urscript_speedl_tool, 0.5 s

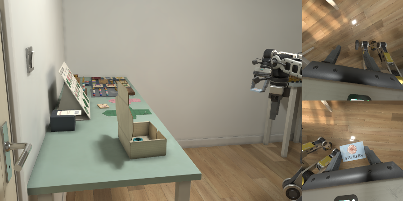R 632 336 1671, -30 94 -17, -50 0 87, 69. L 503 330 1126, 0 100 0, 50 0 87, 70. Base. Camera 497, 1 25 97, 100 -3 0

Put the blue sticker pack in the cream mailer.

speedl(in_tool([-0.001, 0.000, -0.001, 0.00, 0.00, 0.00]), a=5) # right
rq_move(106) # right
speedl(in_tool([0.001, 0.001, -0.001, 0.00, 0.00, 0.00]), a=5) # left
rq_move(93) # left
set_base([0.038, 0.002, 0.071])
